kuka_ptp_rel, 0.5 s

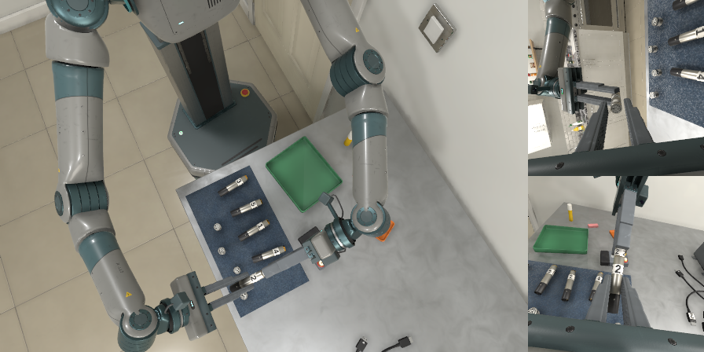R joints 47 38 -22 70 -84 87 -70, 722 -291 1048, 18 80 -57, 98 -18 6, 19. L joints 72 -2 -69 40 123 -63 17, 732 -221 1075, -14 -89 -44, -1 44 -90, 30. Torso joints 816. Camera 722 -232 1906, -22 15 -97, 57 82 0

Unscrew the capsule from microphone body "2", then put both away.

R: GRIP(0.0)
L: PTP_REL {A1 -1.69, A2 -0.51, A3 5.41, A4 0.68, A5 -6.10, A6 -1.63, A7 -58.06}
